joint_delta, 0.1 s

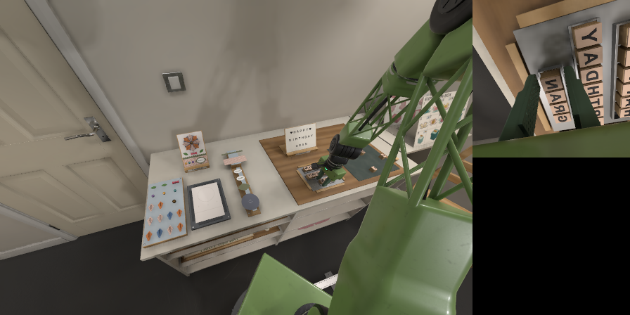R joints -11 33 133 0 15 53, 619 110 24, -1 0 -100, 67 75 -1, 33. Torso joints 565. Base. Camera 9 237 687, 59 36 -73, 52 -85 0

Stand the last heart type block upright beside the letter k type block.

R502482492500526493500 B500500500
